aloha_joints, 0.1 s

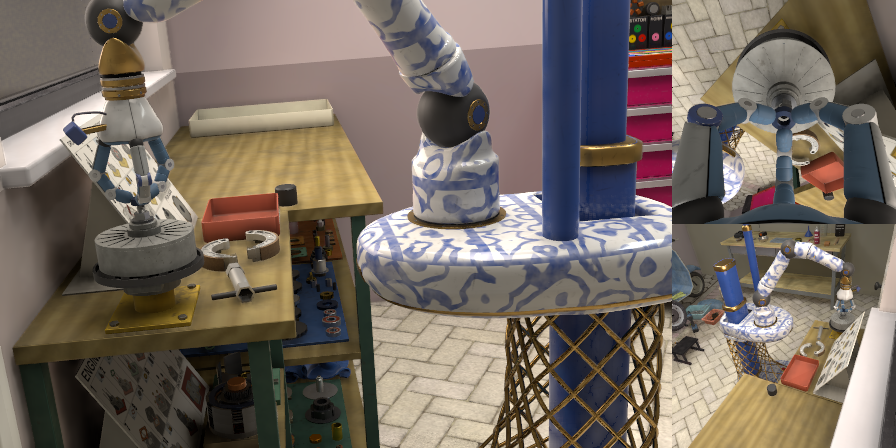R joints -35 30 -29 88 15 66 73, 542 118 968, 0 -1 -100, 34 -94 1, 19, tips 0 -18 132, 16 8 133, -14 9 133. Torso joints 479. Camera 325 1209 1225, -5 -96 -28, -99 8 -7
[-0.607, 0.521, -0.514, 1.528, 0.263, 1.158, 1.269, 0.13, 0.000, -0.018, 0.132, 0.016, 0.008, 0.133, -0.014, 0.009, 0.133, 0.479]

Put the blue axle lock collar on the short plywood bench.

[-0.607, 0.515, -0.516, 1.513, 0.258, 1.179, 1.273, 0.03, 0.000, -0.001, 0.119, -0.009, -0.005, 0.110, 0.010, -0.006, 0.110, 0.479]
